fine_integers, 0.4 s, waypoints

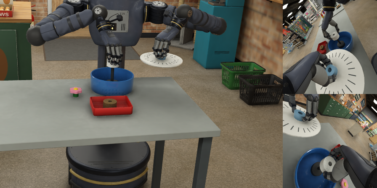R 466 -41 139, 0 0 -100, 87 50 0, 48, tips 14 15 124, 21 78 126, 3 78 126, -12 72 122, -28 73 109. L 445 183 164, 0 0 -100, -50 87 0, 32, tips 16 -23 124, 20 -70 125, 5 -70 126, -12 -65 122, -28 -66 109. Base. Camera 2189 -208 692, -91 16 -38, 15 99 7
46629,-4098,13885,-15705,-27153,8,4822,1433,1519,12414,2105,7843,12574,342,7839,12564,-1210,7157,12204,-2805,7325,10897,44522,18284,16425,-8152,30320,-11,3207,1567,-2277,12436,2049,-6976,12509,460,-6992,12570,-1224,-6486,12161,-2754,-6612,10900,0,0,0

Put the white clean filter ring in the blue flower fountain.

46629,-4129,12998,-15708,-27141,27,3377,1540,4109,11830,2031,6288,12341,428,6713,12272,-1212,7151,12208,-2798,7349,10897,44502,18259,16444,-8183,30314,-126,1809,1636,-3912,12034,2088,-6131,12304,440,-6341,12326,-1227,-6480,12163,-2732,-6659,10895,6,0,1
